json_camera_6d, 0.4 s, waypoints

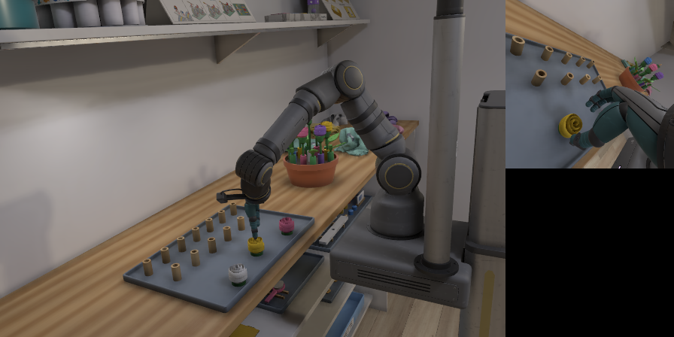R 5 148 1032, 8 95 30, -1 -30 95, 53, tips 13 6 104, 20 72 105, 6 72 105. Base. Camera 524, -8 -95 -30
{"arm": {"position": [0.005, 0.148, 1.032], "rotation": [-0.996, 0.082, 0.019, -0.006, -0.297, 0.955], "gripper": 0.053, "thumb": [0.013, 0.006, 0.104], "index": [0.020, 0.072, 0.105], "middle": [0.006, 0.072, 0.105]}, "base": [0.000, 0.000, 0.000]}

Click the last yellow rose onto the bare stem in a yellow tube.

{"arm": {"position": [0.007, 0.177, 1.042], "rotation": [-0.996, 0.082, 0.020, -0.006, -0.297, 0.955], "gripper": 0.054, "thumb": [0.013, 0.006, 0.105], "index": [0.020, 0.072, 0.105], "middle": [0.006, 0.072, 0.105]}, "base": [0.000, 0.000, 0.000]}
